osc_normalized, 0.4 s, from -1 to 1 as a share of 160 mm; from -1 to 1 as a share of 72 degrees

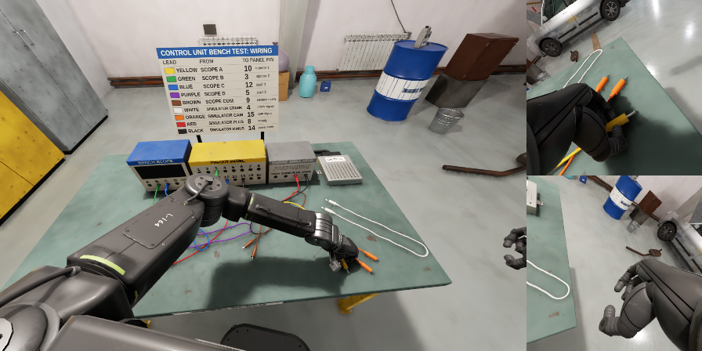R 383 -489 187, 2 5 -100, 87 -50 0, 13, tips 14 21 90, 14 58 92, 6 36 62, -8 34 55, -18 33 50. L 375 -197 -1, -20 -9 -97, -42 91 0, 1, tips 15 -28 90, 15 -47 91, 6 -36 62, -8 -34 55, -18 -33 50. Base. Head 10 46. Camera 132 11 603, 68 12 -72, 17 -98 0

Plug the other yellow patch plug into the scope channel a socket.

[0.000, 0.000, 0.000, 0.000, 0.000, 0.000, 0.67, 0.000, 0.000, 0.000, 0.000, 0.000, 0.000, 0.000, 0.000, 0.000, 0.000, 0.000, 0.000, 0.000, 0.000, 0.000, 0.000, -0.001, 0.119, 0.000, 0.000, 0.000, 1.00, 0.008, -0.072, -0.049, 0.015, 0.062, -0.050, 0.000, 0.000, -0.017, 0.000, 0.000, -0.008, -0.001, 0.000, -0.009, 0.000, 0.000, 0.000, 0.000, 0.000]
